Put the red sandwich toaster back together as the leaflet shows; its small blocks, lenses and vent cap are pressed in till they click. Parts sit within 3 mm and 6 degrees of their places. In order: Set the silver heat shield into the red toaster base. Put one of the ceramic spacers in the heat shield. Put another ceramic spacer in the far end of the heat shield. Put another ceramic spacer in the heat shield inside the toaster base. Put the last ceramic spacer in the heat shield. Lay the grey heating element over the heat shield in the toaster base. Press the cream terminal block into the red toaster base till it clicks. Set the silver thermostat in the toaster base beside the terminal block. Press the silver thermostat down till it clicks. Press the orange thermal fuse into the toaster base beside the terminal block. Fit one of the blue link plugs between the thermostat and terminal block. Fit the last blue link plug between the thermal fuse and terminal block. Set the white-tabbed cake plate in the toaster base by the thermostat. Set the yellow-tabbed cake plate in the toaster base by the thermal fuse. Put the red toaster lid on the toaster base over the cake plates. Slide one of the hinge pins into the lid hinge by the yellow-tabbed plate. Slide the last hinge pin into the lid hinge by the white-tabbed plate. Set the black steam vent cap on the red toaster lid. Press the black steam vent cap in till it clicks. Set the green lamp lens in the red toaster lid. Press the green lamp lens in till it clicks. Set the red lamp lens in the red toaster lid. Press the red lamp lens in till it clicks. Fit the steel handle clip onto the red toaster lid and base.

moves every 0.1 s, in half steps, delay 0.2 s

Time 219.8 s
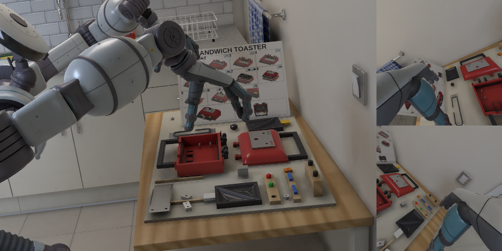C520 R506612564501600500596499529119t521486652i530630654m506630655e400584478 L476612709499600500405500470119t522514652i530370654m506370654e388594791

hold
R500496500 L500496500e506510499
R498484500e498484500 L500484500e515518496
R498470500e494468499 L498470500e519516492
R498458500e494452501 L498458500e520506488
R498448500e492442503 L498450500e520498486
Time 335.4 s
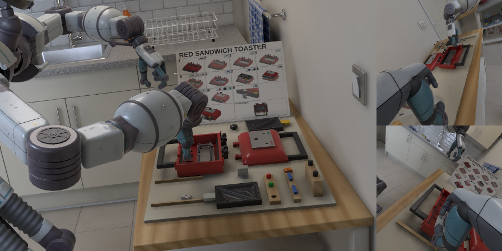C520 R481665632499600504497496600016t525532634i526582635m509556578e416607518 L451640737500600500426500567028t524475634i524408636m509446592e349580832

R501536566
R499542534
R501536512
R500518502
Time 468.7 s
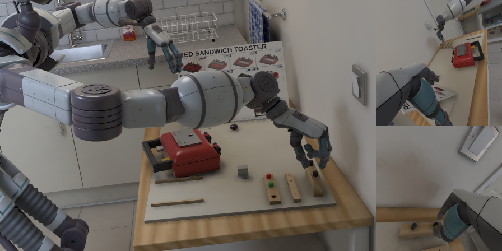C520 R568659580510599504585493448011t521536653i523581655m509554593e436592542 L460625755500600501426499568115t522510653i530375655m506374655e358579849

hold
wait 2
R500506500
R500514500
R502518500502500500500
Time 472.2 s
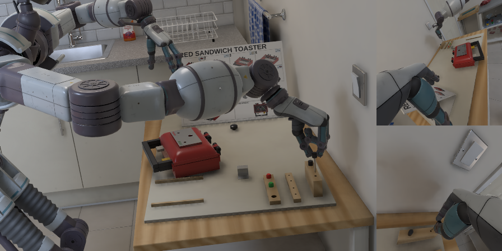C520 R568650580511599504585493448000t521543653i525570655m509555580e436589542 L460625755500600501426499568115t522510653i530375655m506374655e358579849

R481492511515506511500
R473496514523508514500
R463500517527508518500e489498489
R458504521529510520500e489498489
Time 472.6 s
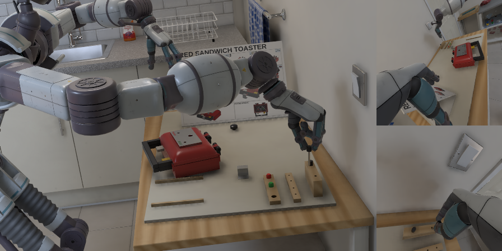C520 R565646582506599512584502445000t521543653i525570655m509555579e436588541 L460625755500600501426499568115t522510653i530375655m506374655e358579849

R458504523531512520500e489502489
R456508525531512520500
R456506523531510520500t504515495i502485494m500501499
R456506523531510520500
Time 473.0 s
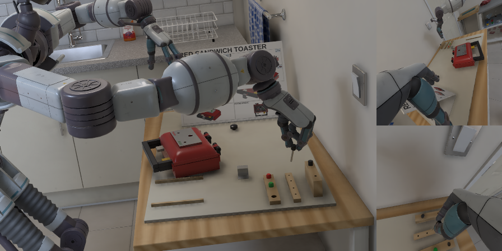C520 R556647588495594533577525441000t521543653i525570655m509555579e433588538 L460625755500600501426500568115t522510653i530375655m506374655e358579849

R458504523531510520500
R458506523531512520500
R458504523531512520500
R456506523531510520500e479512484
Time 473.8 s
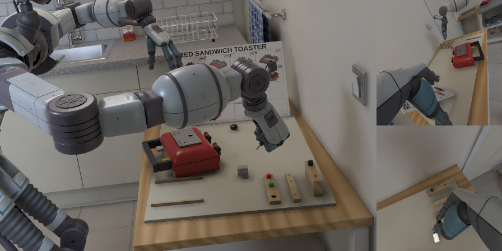C520 R536648600481566572555568452000t521543653i524570655m509556578e425594532 L460625755500600501426500568115t522510653i530375655m506374655e358579849

R456504525533512520500
R456504525533512520500
R458502525531510518500
R460502523531510518500
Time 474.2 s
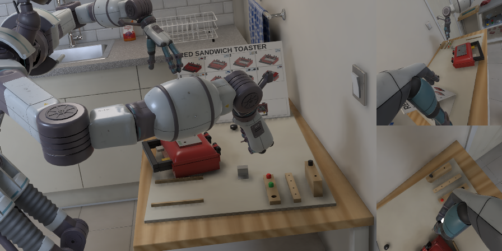C520 R527648607480545587540585465000t521543653i524570655m509556578e420599528 L460625755500600501426500568115t522510653i530375655m506374655e358579849

R464504521531510518500
R464504521531510518500
R464516527529510518500e473520488
R459540537525508516500
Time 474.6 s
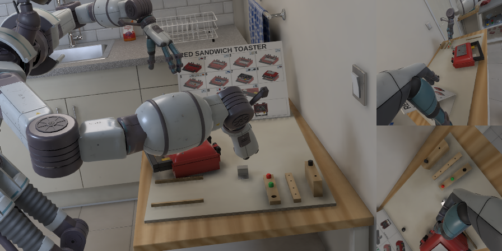C520 R518647613483522596526595483000t521543653i524570655m509556578e413604525 L460625755500600501426500568115t522510653i530375655m506374655e358579849

R465564538517504509500
R480584527508502505500
R493582518
R499566512
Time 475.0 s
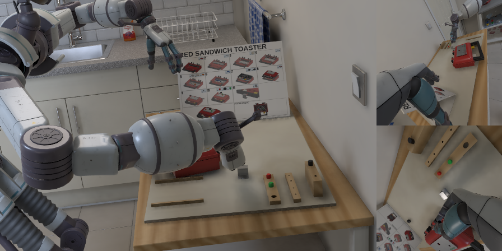C520 R511656620487506599517598497000t521543653i524570655m509556578e408610524 L460625755500600501426500568115t522510653i530375655m506374655e358579849

R499540508t505515496e504510506
R498516502
R498502500
hold
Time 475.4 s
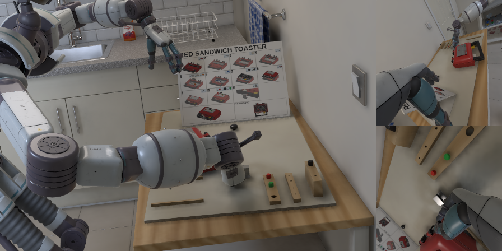C520 R511669622487505599516599497000t522543653i524570655m509556578e409616526 L460625755500600501426499568115t522510653i530375655m506374655e358579849

hold
hold
R502502504502498500500
R501504508504494500500
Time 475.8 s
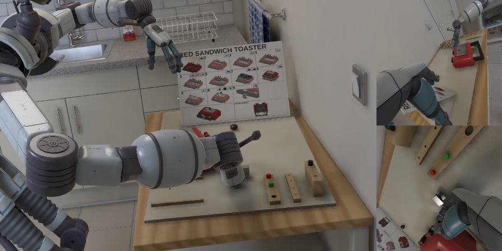C520 R510669622487506599517599497000t523543653i524570655m509556578e409615526 L460625755500600501426499568115t522510653i530375655m506374655e358579849

R499504510506494500500t502516495
R499504508504494500500
R500502504
hold
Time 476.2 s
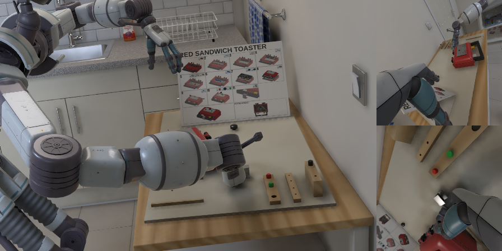C520 R510669623483503599516599500000t523543653i524570655m509556578e410617527 L460625755500600501426499568115t522510653i530375655m506374655e358579849

R500500502502500500500
hold
R500502500
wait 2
R500500502
R500500504
R500500506
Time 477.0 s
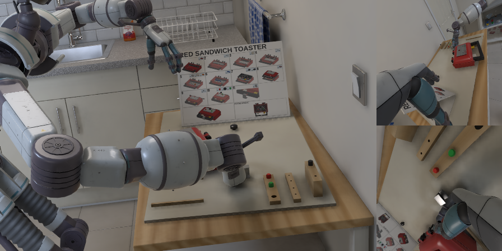C520 R510669624482503598517599500000t523543653i524570655m509556578e411617528 L460625755500600501426500568115t522510653i530375655m506374655e358579849

R499500508502498500500
R499500508
R497500510
R497500512
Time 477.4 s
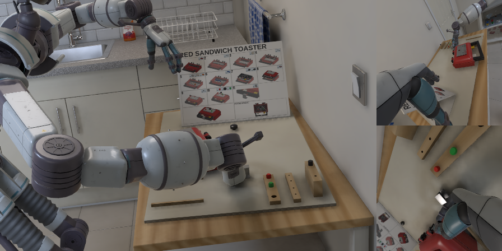C520 R510669625481503598517599500000t523543653i524570655m509556578e411618528 L460625755500600501426499568115t522510653i530375655m506374655e358579849

R497500512t501516495i502485495
R497500512
R497500512
R497502512
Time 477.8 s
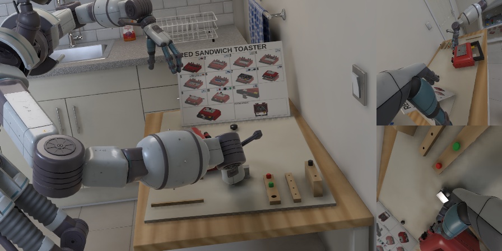C520 R509669627481502598517599501000t522543653i524570655m509556578e412618528 L460625755500600501426499568115t522510653i530375655m506374655e358579849

R497502512
R497500512
R497500512
R497500512
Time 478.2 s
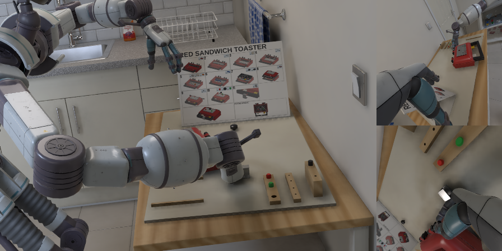C520 R509669630481503598517599500000t522543653i524570655m509556578e412618529 L460625755500600501426499568115t522510653i530375655m506374655e358579849

R497500512
R497500512
R497500512
R497500512
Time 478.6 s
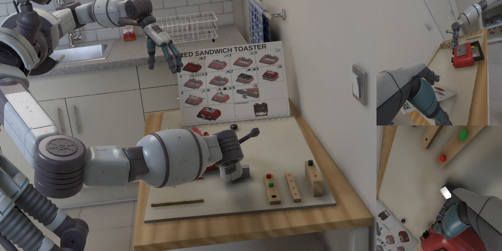C520 R508669632481503598517599501000t522543653i524570655m509556578e412619529 L460625755500600501426499568115t522510653i530375655m506374655e358579849

R497500512
R497500510
R497500508
R500500506
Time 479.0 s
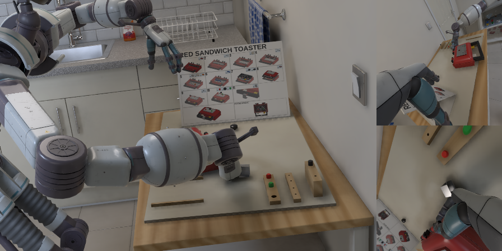C520 R508669635481502598517599501000t522543653i524570655m509556578e413619530 L460625755500600501426499568115t522510653i530375655m506374655e358579849

R500500506
R500500506
hold
hold
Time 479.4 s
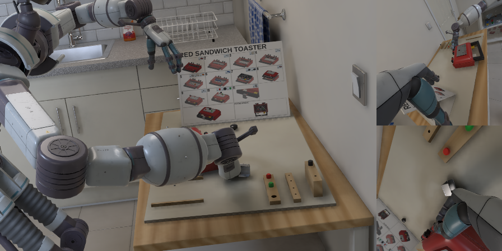C520 R507669636481502598516599501000t522543653i524570655m509556578e413619530 L460625755500600501426499568115t522510653i530375655m506374655e358579849

hold
L500500502
hold
hold
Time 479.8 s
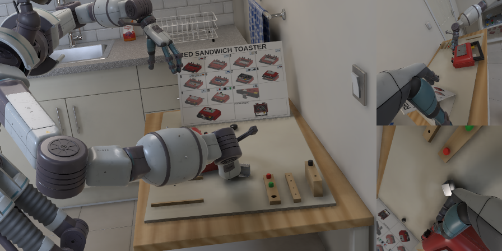C520 R507669636481502598516599501000t522543653i524570655m509556578e413619530 L460625755500600501426499568115t522510653i530375655m506374655e358579849

hold
hold
Rt501512496i502488496
Rt501505499i501495499
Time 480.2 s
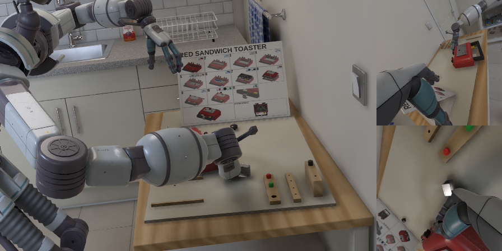C520 R507669636481502598516599501000t522543653i524570655m509556578e413619530 L460625755500600501426499568115t522510653i530375655m506374655e358579849

Rt500499500i500501500
hold
Ri500501500
Rt501500500i500502500
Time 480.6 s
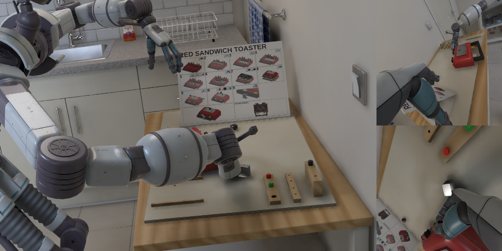C520 R508669636481502598516599501001t522541653i524571655m509556578e413619530 L460625755500600501426499568115t522510653i530375655m506374655e358579849

Rt500498500i499504500
Rt500497500i499506500
Rt500497499
Rt500499499i499505500
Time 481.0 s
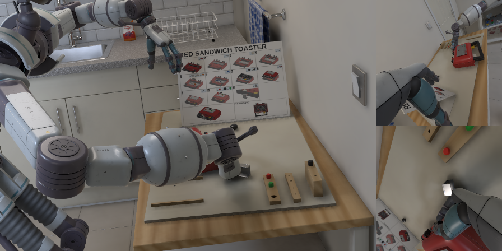C520 R508669636481502598516599501004t522540653i524572655m509556578e413619530 L460625755500600501426499568115t522510653i530375655m506374655e358579849

Rt500501500
hold
hold
R503500486e502492498
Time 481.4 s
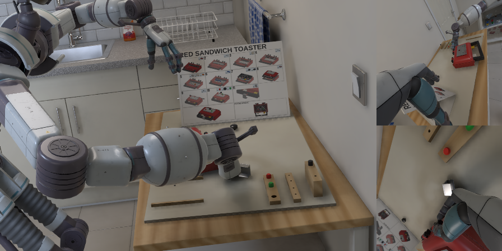C520 R507669636481502598516599501007t522538653i524577654m509556578e413619530 L460625755500600501426499568115t522510653i530375655m506374655e358579849

R506500472
R509500465i500499501m500500501
R509504465i500500501m500500502
R511502467m500499509
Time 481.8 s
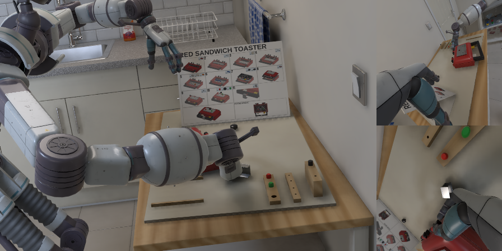C520 R508669632481502598517599501007t522539653i523578655m509556578e413618529 L460625755500600501426500568115t522510653i530375655m506374655e358579849

R508500471m500499510
R505500480i500500499m500499509
Rm500500506
hold
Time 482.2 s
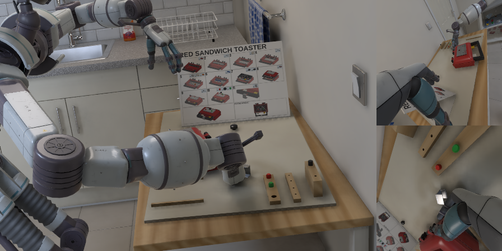C520 R510669626481502598517599501006t522539653i523578655m509554587e412618529 L460625755500600501426500568115t522510653i530375655m506374655e358579849

hold
hold
R496492494m499500500
R493482487
R495468486
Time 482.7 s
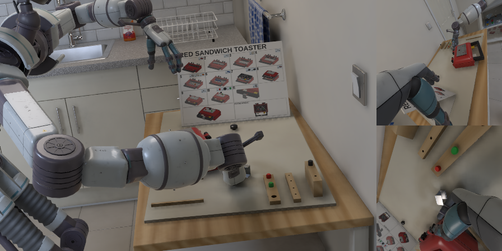C520 R510669625481502598516599501006t522539653i524578655m509554591e412618528 L460625755500600501426499568115t522510653i530375655m506374655e358579849

R497456490m500500501
R499446490
R499444490e495472488
R499448492
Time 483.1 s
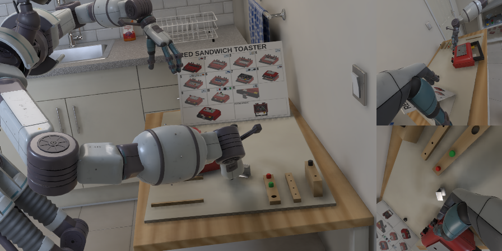C520 R509661623482502598516599501006t522539653i524578655m508554592e410615526 L460625755500600501426500568115t522510653i530375655m506374655e358579849

R498460494m500500501
R498478496
hold
hold
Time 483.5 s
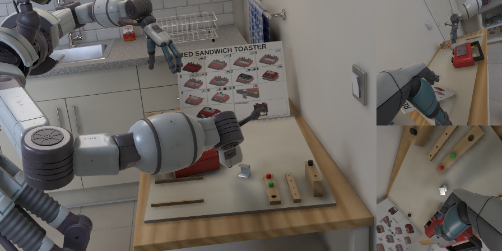C520 R509651621482502598517599501006t522539653i524578655m508554593e408610524 L460625755500600501426499568115t522510653i530375655m506374655e358579849

hold
B500498500
B499494500
B497487500
B495480500
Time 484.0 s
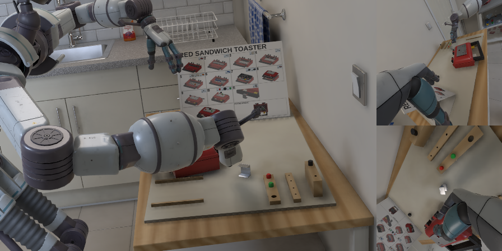C520 R509651621481502598516599501006t522539653i524578655m508554593e408610524 L460625755500600501426500568115t522510653i530375655m506374655e358579849

L498498494500500500500 B494474500
B493470500
B493467500
B493466500
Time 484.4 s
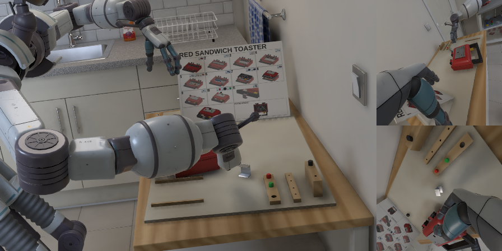C520 R507651613481502598516599501006t522539653i524578655m508554593e407610516 L458625747500600500426500568115t522510653i530375655m506374655e356579841

B493466500
B493468500
B494472501
B495477501
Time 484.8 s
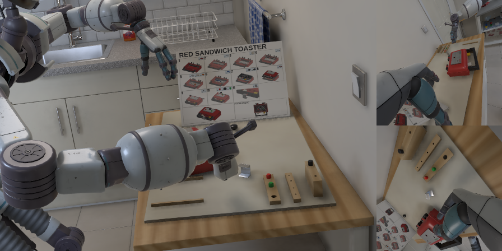C520 R504651598481502598516599501006t522539653i524578655m508554593e403610501 L455625733500600500426500568115t522510653i530375655m506374655e353579827

B496483500
B498490500
hold
R502500504
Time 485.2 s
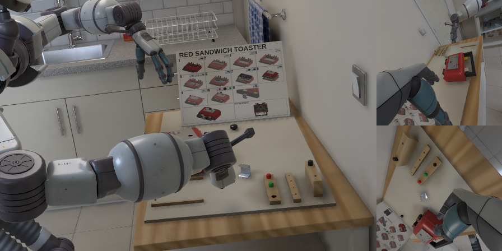C520 R501651588481502598517599501006t522539653i524578655m508554593e401610491 L452625722500600501426500568115t522510653i530375655m506374655e350579816

hold
hold
hold
hold
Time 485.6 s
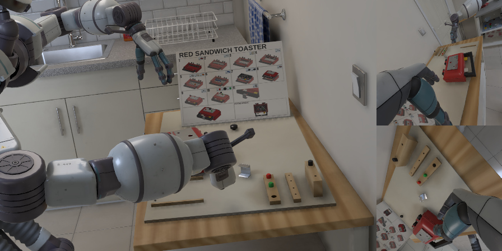C520 R501651588481502598516599501006t522539653i524578655m508554593e401610490 L452625722500600500426500568115t522510653i530375655m506374655e350579816

Li500499499m500502500
Lt500501500i497498499m500521497
Lt500502499i494496498m501556477
Lt500503499i493496498m502561454
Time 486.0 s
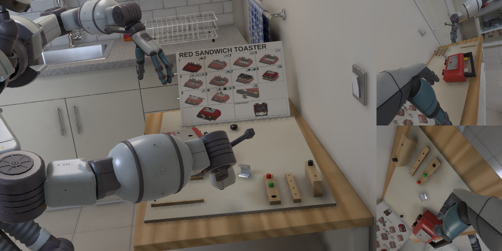C520 R501651587481502598516599501006t522539653i524578655m508554593e401610490 L452625721500600500426500568115t522510653i530375655m506375655e350579816

Lt500503499i495498499m503545449
Lm502518465
Li499500500m501505486
Lm500502492
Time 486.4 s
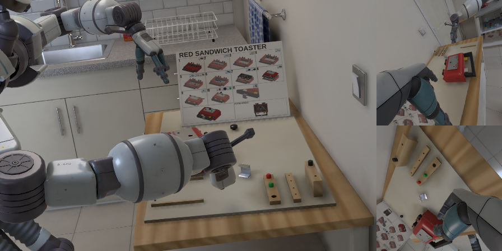C520 R501651588481502598516599501006t522539653i524578655m508554593e401610490 L452625722500600500426500568086t522512652i523371653m507440612e350579816

Lt500497501m500500495
R501498486 L504490496t500491502i500503501
R501494466500498498500 L511476489500496500500t500488502i500507502
R497492458499492492500 L526480472500492500500t500487501i500510502
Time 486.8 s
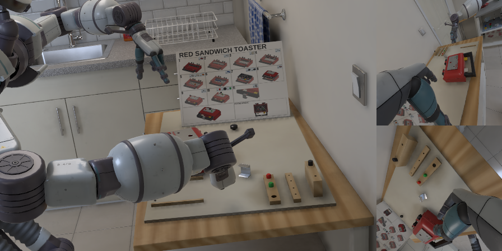C520 R501651588481502598516599501006t522539653i524578655m508554593e401610490 L452625722500600500426500568085t521514652i522371653m508446594e350579816

R492494469495486484500 L546500449498486500500t500490500i500510501
R489494481490480479500 L563518435498480498500t500491500i500509500
R483492489488476475500 L574526425498478498500t500491499i500509499
R479490488488476473500 L574526421498478498500t499490500i499510500
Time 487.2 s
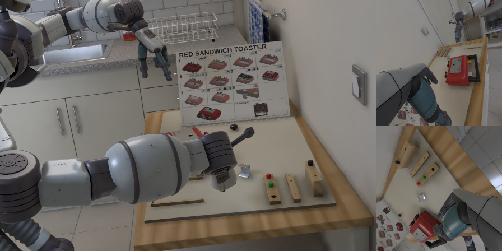C520 R500650581476505597523597501006t522539653i524578655m508554593e399609489 L457622716500600500422500563065t522498654i522381655m508446593e360579815

R475492486488476473500 L574524421498476498500t499490500i499510500e621514459
R475490486490476473500 L574524421498476496500t500490500i500511500e618512451
R475490488490476473500 L572524419498476496500t500492500i500511500e612516448
R475490490488476473500 L574526419498476496500t500492500i500511500e611520440
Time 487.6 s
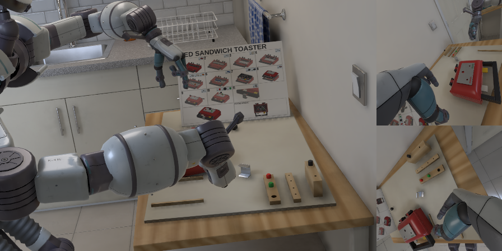C520 R495649578462520590541591497006t522539653i524578655m508554593e398607487 L473627700500600498413501549047t521487654i521394655m508446593e385583808

R475492488488476475500 L574528421500478498500t500492500i500511500e609520432
R475490488488476475500 L574526421500478498500t500491500i501511500e604520428
R473490488488476473500 L574524419498476496500t500490500i501511500e598522421
R473490488490476473500 L574526419498476496500t500490500i501506500e590522421
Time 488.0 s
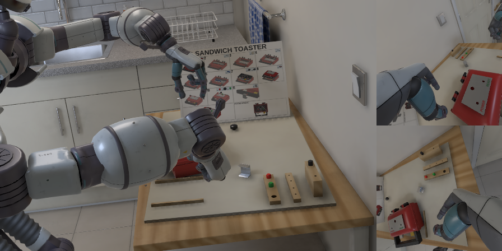C520 R489647575452536580558581499006t522539653i524578655m508554593e395604485 L489633683501600497406502533030t521477654i522407655m508446593e409587795

R473488488490476473500 L574526421498476496500t501496500i501505500e585518416
R473490490488476473500 L574526421498476496500t500496500
R473490490488476473500 L574526421498476496500t501491497i501511497m500500498
R473490490490476475500 L574526421500476498500t500499500i500501500m500500499
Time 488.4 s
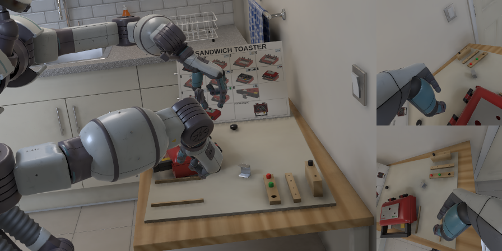C520 R483646572447552567573568505006t522539653i524578655m508554593e390601482 L505638666503600496401504517015t521466654i523417655m508446593e429591778

R471492490490478475500 L576526422500476498500t500501500e564516399
R471492488490478475500 L576526420498476496500m500500501e558514396
R471490490488476473500 L574526421498476496500t500501500e552514394
R471490490488476473500 L572526421498478496500e547516389
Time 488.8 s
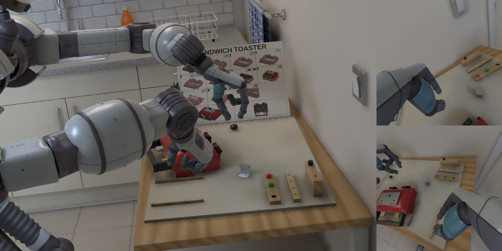C520 R477644569449568552584553513006t522539653i524578655m508554593e384597479 L522644649504600496400504499010t522463653i523421654m509446592e445595757

R471490490490476473500 L574524421498478496500e541514387
R469492490490476475500 L574526421498476496500e537512378
R469494490490476475500 L576526422500476496500e530512376
R469492490490476473500 L576524422500476496500e524508369
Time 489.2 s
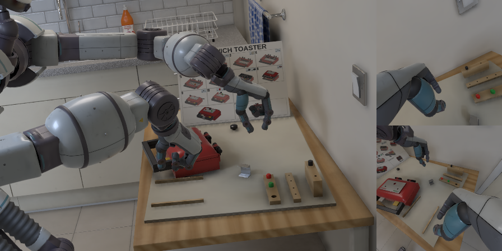C520 R471643566456582537589537525006t522539653i524578655m508554593e377594476 L538649632506600495402505482011t521464653i523420655m509446593e455598733

R469492490490476473500 L574526421498476496500e516508365
R467492487488478475500 L572524423498478496500e509502360
R467492489488478475500 L570524427498478496500
R467494489490476473500 L561520438498480494500
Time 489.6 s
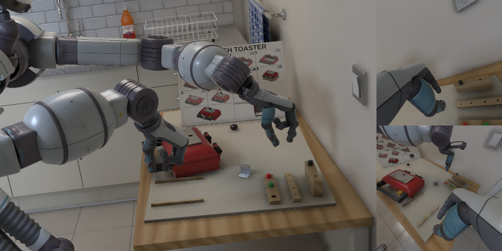C520 R465642563468592522590522538006t522539653i524578655m508554593e368590473 L554654615507600496407505465011t521464653i523420655m509446593e460600705

R469494490490476473500 L546516451500486496500
R469492490490476475500 L528508472500492496500
R469492492490478477500 L511502491500496496500
R472494494492482479500
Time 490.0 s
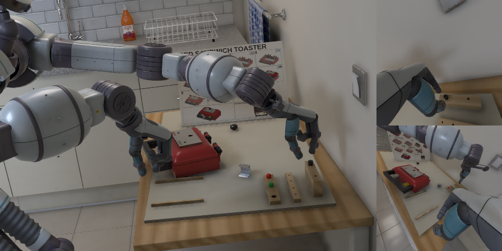C520 R459641560484598509585509552006t522539653i524578655m508554593e357584471 L567659602508600496412505452011t521464653i523420655m509446593e459600676

R480496494495486484500
R490500495497490492500
hold
hold
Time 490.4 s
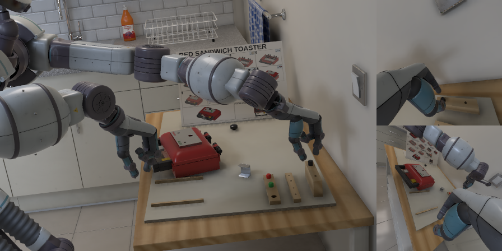C520 R453639558499600501577500564006t522539653i524578655m508554593e347579470 L568659601510599496413507451011t521464653i523420655m509446593e458599673

hold
hold
hold
hold
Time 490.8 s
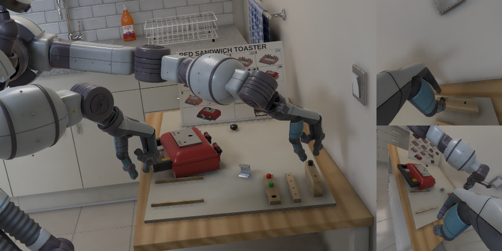C520 R453639558500600500576500565006t522539653i524578655m508554593e346579470 L568659600510599496413507451011t521464653i523420655m509446593e459600673

L500500502
R500500500
hold
hold
